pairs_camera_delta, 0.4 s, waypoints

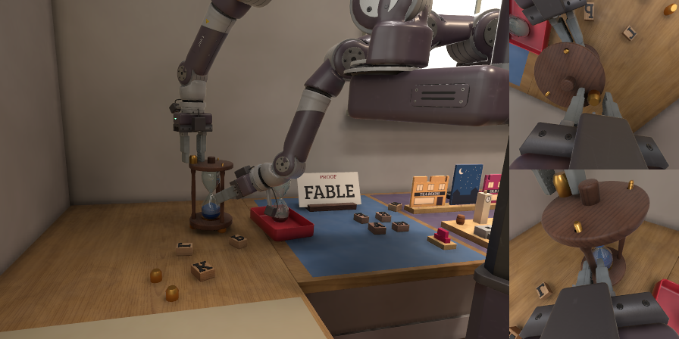R -89 76 892, -78 38 50, 47 -16 87, 12. L -171 -33 894, -3 98 21, -82 10 -57, 35. Base. Camera 365, 3 -98 -21

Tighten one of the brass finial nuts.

R: position x=+0 y=+1 z=+0 rotation rx=-0.1 ry=-0.1 rz=+0.0 grip=-12 | L: position x=+0 y=+0 z=+0 rotation rx=+0.2 ry=-5.9 rz=-1.3 grip=-14 | base forward=+0 left=+0 turn_left=+0.0
